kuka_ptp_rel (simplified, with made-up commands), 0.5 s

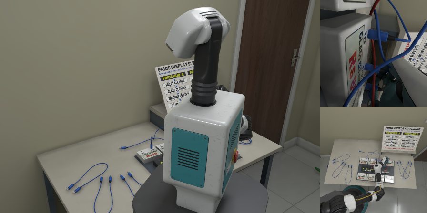R joints -23 51 65 -38 -43 57, 239 -757 52, -28 -82 -49, 92 -37 9, 0, tips 15 36 106, 18 57 109, 7 45 63, -10 43 56, -22 42 51. Torso joints 430. Base. Camera -216 695 899, 38 -82 -42, -90 -43 2

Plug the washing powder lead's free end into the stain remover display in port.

PTP_REL {A1 2.09, A2 -1.62, A3 -3.00, A4 -2.65, A5 1.74, A6 0.73}
